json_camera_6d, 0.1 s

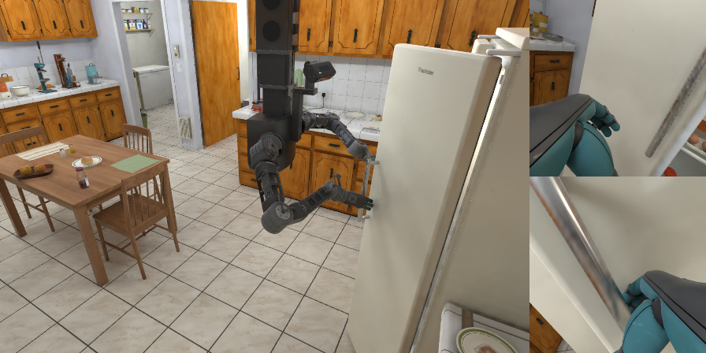R 484 117 1538, 54 18 82, 77 29 -57, 57, tips 15 11 124, 21 82 126, 4 83 125, -12 83 122. L 661 -3 1688, 25 90 -36, -95 16 -27, 79, tips 15 0 125, 21 -93 126, 4 -93 126, -13 -94 122. Base. Camera 1824, 0 -89 -45
{"right": {"position": [0.484, 0.117, 1.538], "rotation": [0.343, -0.939, -0.018, 0.769, 0.292, -0.569], "gripper": 0.057, "thumb": [0.015, 0.011, 0.124], "index": [0.021, 0.082, 0.126], "middle": [0.004, 0.083, 0.125], "ring": [-0.012, 0.083, 0.122]}, "left": {"position": [0.661, -0.003, 1.688], "rotation": [0.183, -0.413, -0.892, -0.950, 0.160, -0.268], "gripper": 0.079, "thumb": [0.015, 0.000, 0.125], "index": [0.021, -0.093, 0.126], "middle": [0.004, -0.093, 0.126], "ring": [-0.013, -0.094, 0.122]}, "base": [0.000, 0.000, 0.000]}

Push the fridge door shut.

{"right": {"position": [0.540, 0.111, 1.546], "rotation": [0.397, -0.916, -0.065, 0.672, 0.338, -0.659], "gripper": 0.058, "thumb": [0.014, 0.010, 0.124], "index": [0.022, 0.085, 0.126], "middle": [0.004, 0.083, 0.125], "ring": [-0.012, 0.083, 0.122]}, "left": {"position": [0.661, -0.003, 1.688], "rotation": [0.182, -0.413, -0.892, -0.950, 0.159, -0.268], "gripper": 0.079, "thumb": [0.015, 0.001, 0.125], "index": [0.021, -0.094, 0.125], "middle": [0.004, -0.093, 0.126], "ring": [-0.013, -0.094, 0.122]}, "base": [0.000, 0.000, 0.000]}
